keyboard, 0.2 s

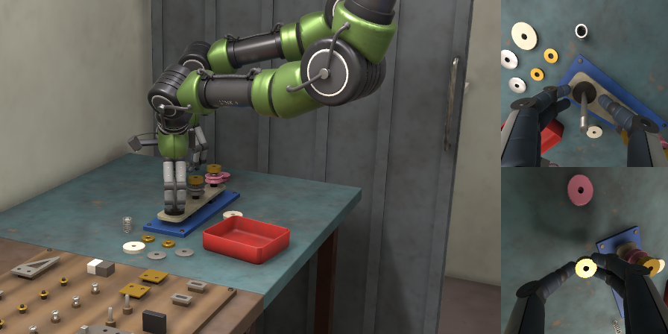R -130 502 1603, 13 99 -11, 76 -17 -62, 19, tips 0 -18 144, 12 17 145, -12 18 145. L -138 500 1380, 0 100 -1, -14 1 99, 40, tips 0 29 146, 12 -28 146, -12 -28 147. Base. Camera 560, 1 30 95, 100 -2 0

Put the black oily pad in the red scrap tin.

R> x16 L> f2 x1
